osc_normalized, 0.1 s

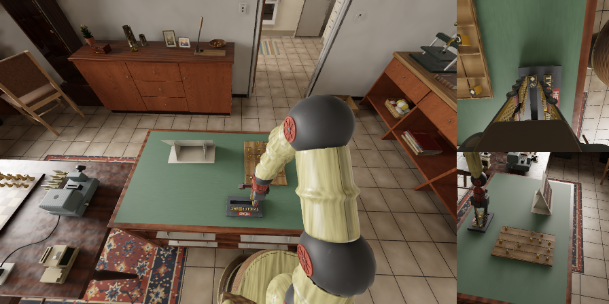R 409 151 48, 0 0 -100, -98 -19 0, 27. Base. Camera 49 211 943, 58 14 -80, 23 -97 0

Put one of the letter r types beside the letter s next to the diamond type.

[0.004, 0.000, 0.046, 0.000, 0.000, 0.000, 0.52, 0.000, 0.000, 0.000]
